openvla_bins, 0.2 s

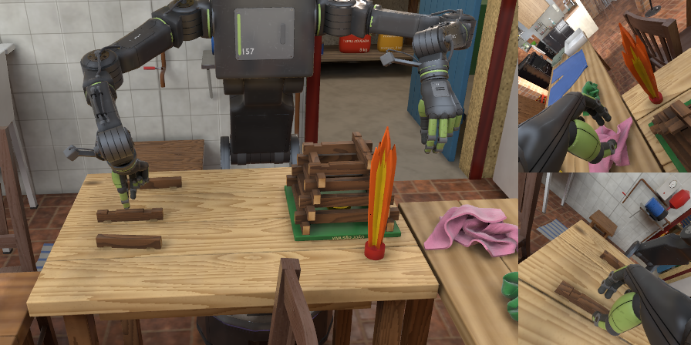R -319 64 1344, 1 88 47, -5 -47 88, 30, tips 15 25 125, 24 69 125, 6 69 125, -10 40 66, -22 39 59. L 376 -65 1227, 1 88 47, -7 -47 88, 30, tips 15 -24 124, 24 -69 125, 6 -70 125, -10 -40 66, -22 -40 59. Base. Camera 733, -1 -89 -46

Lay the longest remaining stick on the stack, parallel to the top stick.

128 137 134 127 128 128 79 128 128 128 128 128 128 128 128 128 128 128 128 128 128 128 128 128 128 128 128 128 80 128 128 128 128 128 128 128 128 128 128 128 128 128 128 128 128 128 128
